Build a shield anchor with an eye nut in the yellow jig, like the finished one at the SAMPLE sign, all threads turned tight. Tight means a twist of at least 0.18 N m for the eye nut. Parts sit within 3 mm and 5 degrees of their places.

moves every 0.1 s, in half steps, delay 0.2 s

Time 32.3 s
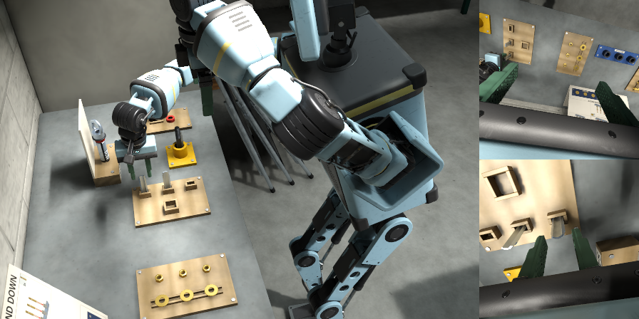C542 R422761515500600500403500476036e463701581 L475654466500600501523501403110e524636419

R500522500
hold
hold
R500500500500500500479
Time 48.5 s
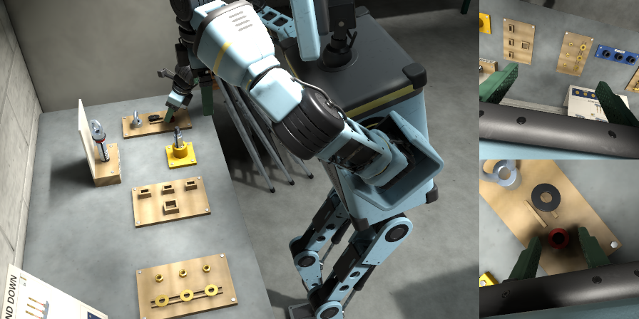C542 R429773607461591510525500597053e506700651 L475653466500600501523501403110e524636419

hold
hold
R500502500500498500460
R500502500500498500460
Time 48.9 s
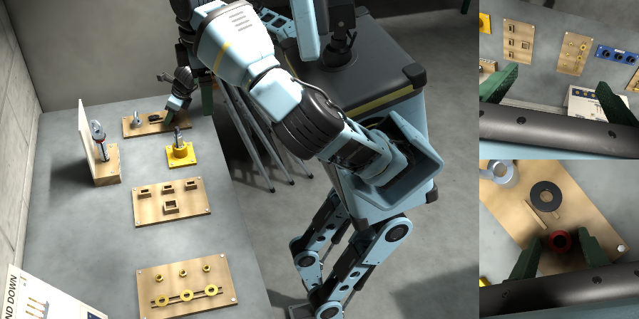C542 R428775607461591510524500597053e506700651 L475653466500600500523501403110e524636419

R501500503500500500460
R500500504500502500470
hold
hold
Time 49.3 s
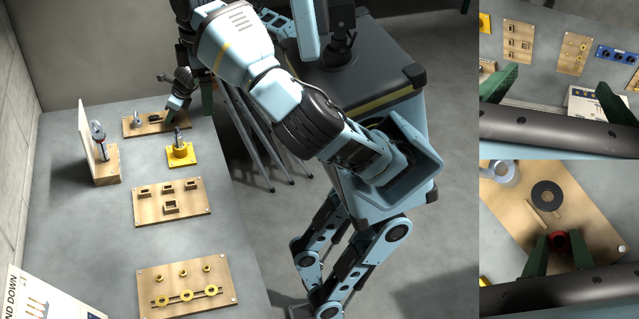C542 R429775607460591510524500597030e506700651 L475654466500600501523501403110e524636419

hold
R501482498
R502458494500498500500
R509436478500494500500
R517424457500492500500
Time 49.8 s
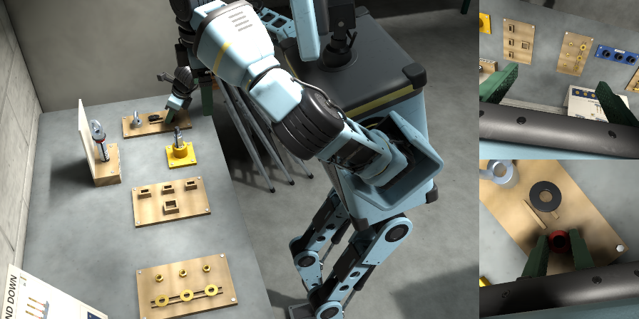C542 R429773607460591510524500597030e507699652 L475654466500600500523501403110e524636419

R526426439500488500500e497480501
R534434425498484499500
R537438418498480499500
R537442418501480498500
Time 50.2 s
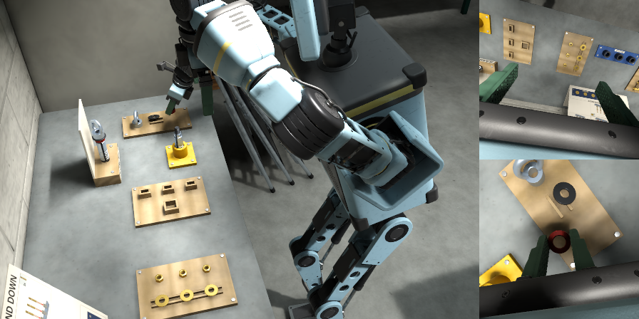C542 R433757597459591507516500599030e506695652 L475653466500600500523501403110e524636419

R538448414501482498500
R541456408500482500500
R541474408500482500500e452494468
R538488414498482499500
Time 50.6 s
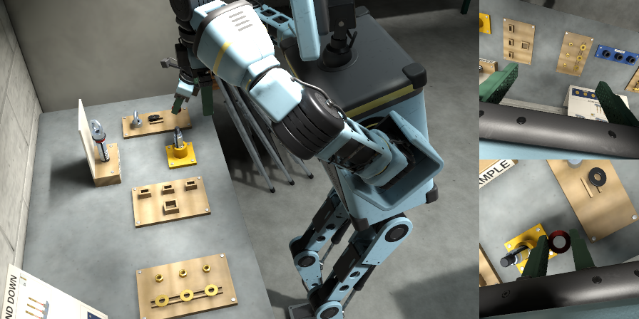C542 R442745579459591501502500600030e499695647 L475653466500600500523501403110e524636419

R530496435498486499500
R522500455500492500500
R511502478500496500500
R503500493
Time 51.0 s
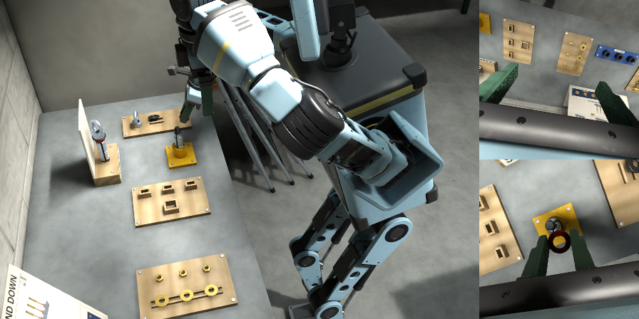C542 R449742564459591496491500600030e492694642 L475653466500600500523501403110e524636419

hold
hold
R480506501
R461512502
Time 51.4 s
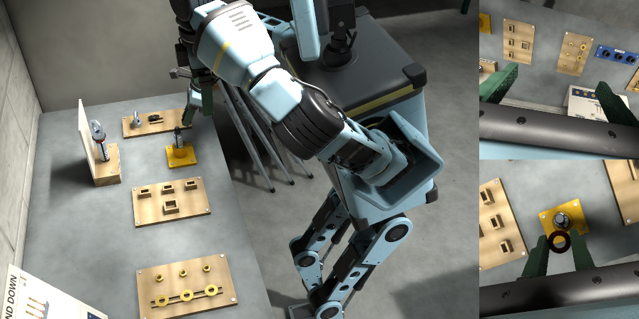C542 R451742561459591495489500599030e490695640 L475653466500600500523501403110e524636419

R461516502
R470518501502500501500
R482522502
R496524500
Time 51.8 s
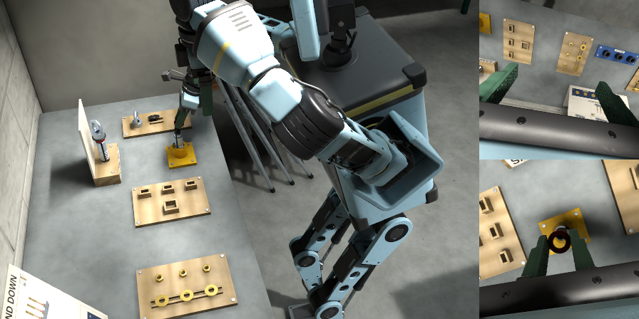C542 R443745561459591496489500599030e488696638 L475654466500600500523501403110e524636419

R500526500
R500528500
R500528500
R502526501
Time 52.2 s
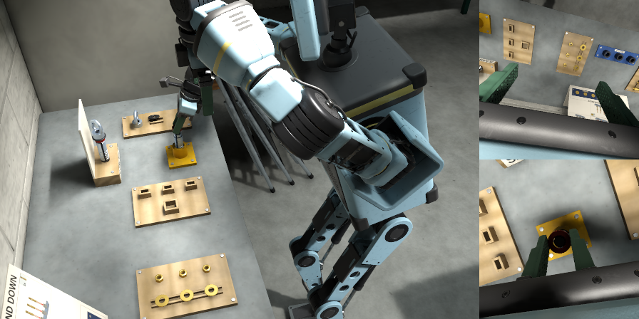C542 R442751561459591496489500599030e488699638 L475653466500600501523501403110e524636419

R502514501
R500504500
hold
hold
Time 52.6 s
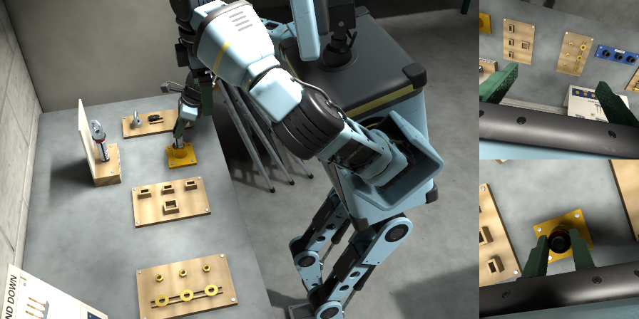C542 R442754561459591496489500599030e488700638 L475653466500600501523501403110e524636419

R500502500500500500516
Re498492499
hold
hold
hold
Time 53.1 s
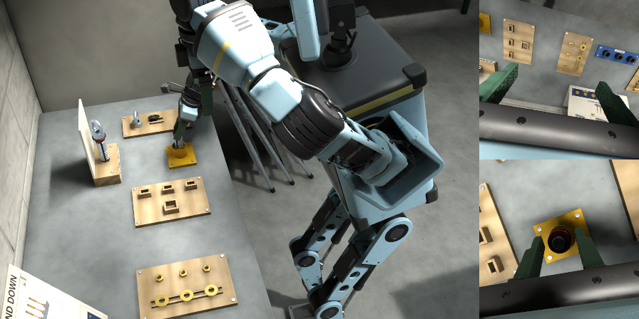C542 R442755561459591496489500599046e488699638 L475654466500600500523501403110e524636419

hold
R500478500
R499458504500502500514
R490448520499512497500
R477452541498526493500
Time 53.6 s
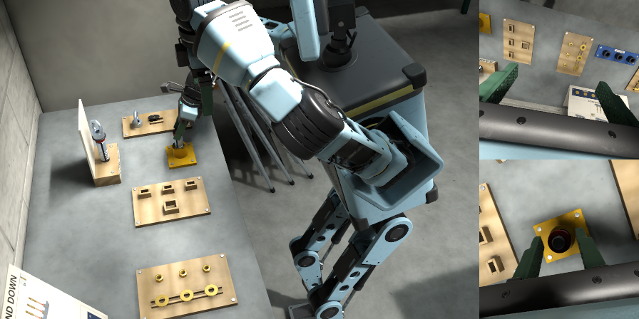C542 R442752561459591496490500599046e488697638 L475653466500600500523501403110e524636419

R463472567500544489500
R455502586499556487500
R451524592495562485500
R450536594495566485500
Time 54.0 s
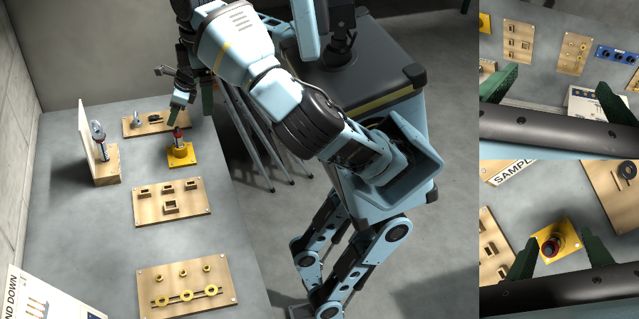C542 R436744572465594505514500599060e490695640 L475653466500600501523501403110e524636419

R453542591494564487500e500504500
R452544589492564488500
R453542587489564489500
R454544583488564491500
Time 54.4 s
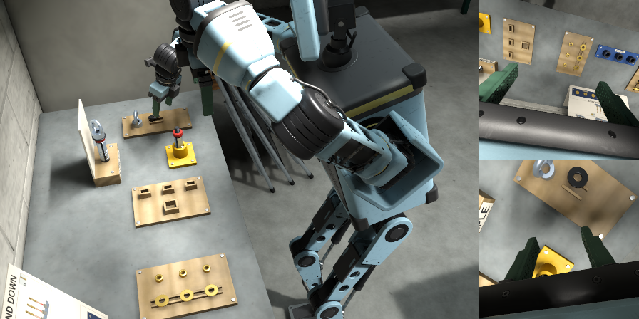C542 R425752592481597514559500581060e490697640 L475654466500600501523501403110e524636419

R459552576488564493500
R466558560487560495500
R479554537490548498500
R492542516494532500500
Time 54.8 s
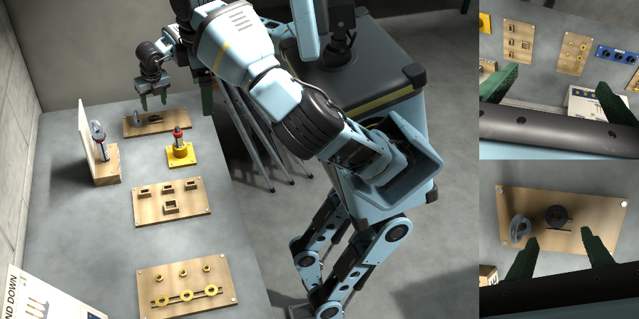C542 R416763609495599510590500544060e488701637 L475653466500600500523501403110e524636419

R498522506498516499500
hold
hold
hold
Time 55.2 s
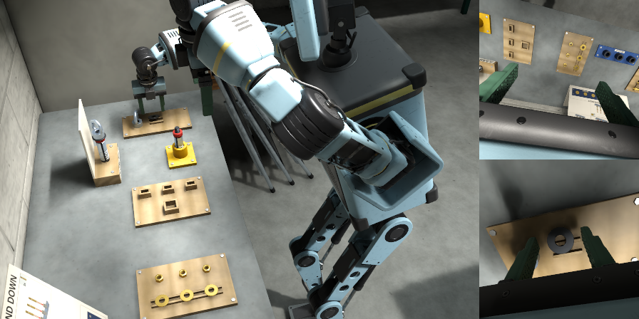C542 R414770612499600507597500524060e487703636 L475653466500600500523501403110e524636419

R501512498
R500522496
R500526496
R500520496
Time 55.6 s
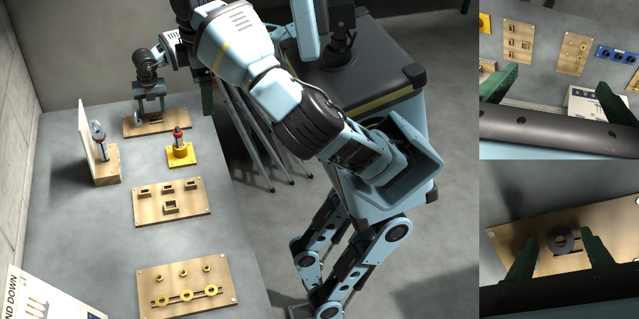C542 R414773612499600507597500524060e486704635 L475653466500600501523501403110e524636419

R501512498
hold
hold
R500500500501500503460
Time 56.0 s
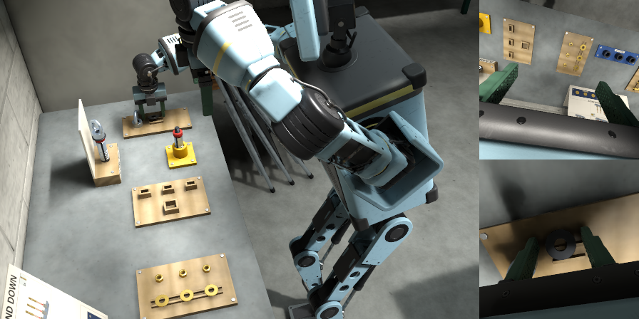C542 R414776611498600507597500524060e486705635 L475653466500600500523501403110e524636419

R500500500501500503460
R502502501500500500460
R500500500500500500460
R500500500500500500490
R500500500500500500490
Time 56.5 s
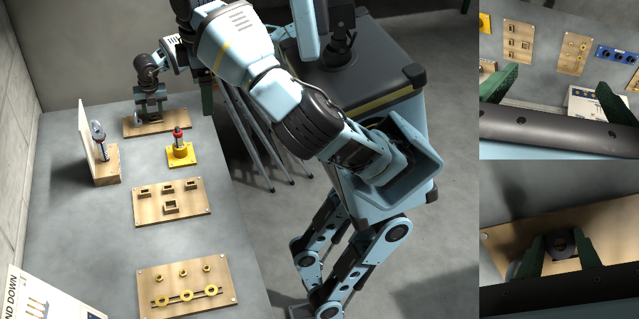C542 R414776611497600508597501524041e486705635 L475653466500600501523501403110e524636419

R500500500500500500490
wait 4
R500482500
R504460495500498500500
R515440478502488501500
R528432457508476501500e509470514
R541438439512464503500e508470512
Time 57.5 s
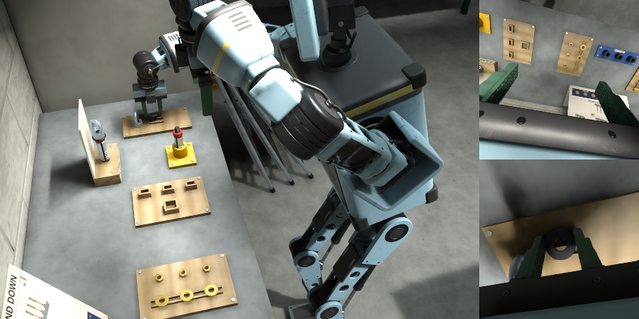C542 R415770610497600508597501526041e488703637 L475653466500600500523501403110e524636419

R548450427514456503500
R552454422513452505500
R552456422512452507500
R551454421510452508500
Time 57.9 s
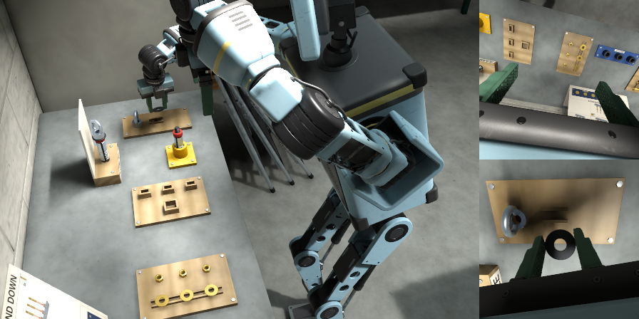C542 R424757597490598515585501552041e489698639 L475653466500600501523501403110e524635419

R549456418510454508500
R552462413509452510500
R552470413508452512500e480488481
R553480416508454512500
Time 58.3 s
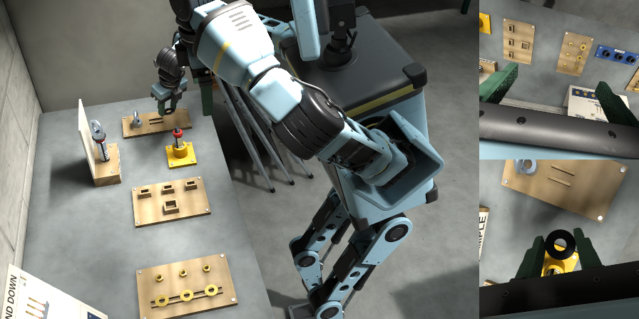C542 R436747580477596517561500579041e487696637 L475653466500600500523501403110e524635419

R549490420506458511500
R537498439503468510500
R524502460502478505500
R513502479
